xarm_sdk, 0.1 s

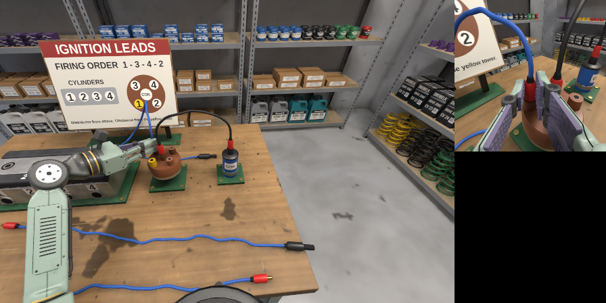R 735 188 150, 66 -72 -22, -73 -68 1, 15. Base. Head -6 42. Camera 240 -9 539, 74 -8 -66, -11 -99 0
arm.set_servo_cartesian([735.0, 187.8, 150.1, 178.6, -77.5, -45.8])
arm.set_gripper_position(109)
base.move(0.0, 0.0, 0.0)
head.move(-6.1, 41.6)

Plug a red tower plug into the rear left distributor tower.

arm.set_servo_cartesian([735.0, 187.8, 151.1, 178.7, -78.0, -45.9])
arm.set_gripper_position(2)
base.move(0.0, 0.1, 0.0)
